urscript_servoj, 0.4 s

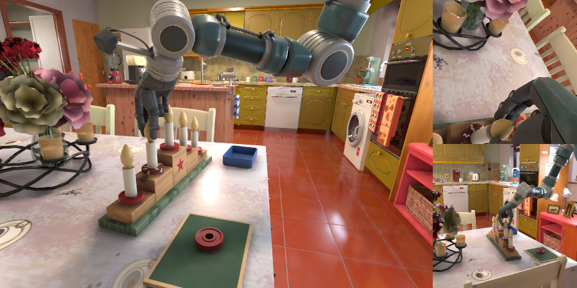R joints 14 18 -28 96 -13 -90 74, 520 -185 171, -1 0 -100, 67 -74 -1, 20, tips 16 27 125, 24 62 126, 7 61 126, -10 40 66, -21 39 60. Torso joints 915. Base. Camera 313 284 297, 12 -95 -30, -99 -13 2
servoj([0.2400, 0.3203, -0.4870, 1.6795, -0.2260, -1.5693, 1.2855])
rq_move(202)
set_thumb([0.016, 0.027, 0.125])
set_index([0.024, 0.062, 0.126])
set_middle([0.007, 0.061, 0.126])
set_ring([-0.010, 0.040, 0.066])
set_little([-0.021, 0.039, 0.060])
set_torso([0.915])
set_base([0.000, 0.000, 0.0000])

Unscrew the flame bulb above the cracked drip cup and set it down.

servoj([0.2290, 0.6504, -0.5899, 1.7605, 0.2726, -1.0462, 0.6937])
rq_move(247)
set_thumb([0.016, 0.041, 0.120])
set_index([0.023, 0.054, 0.123])
set_middle([0.006, 0.056, 0.123])
set_ring([-0.010, 0.040, 0.061])
set_little([-0.020, 0.040, 0.056])
set_torso([0.916])
set_base([0.000, 0.000, 0.0004])
